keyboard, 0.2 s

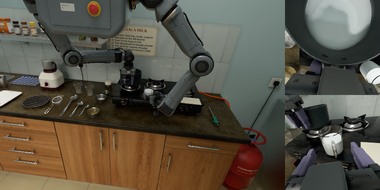R 96 536 1011, -28 21 94, 96 0 28, 94. L -72 507 1138, 1 98 18, 99 0 -10, 44. Base. Camera 693, 3 47 88, 100 -6 0

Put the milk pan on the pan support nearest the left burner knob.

R> a6 f3 w20 L> f6 x9
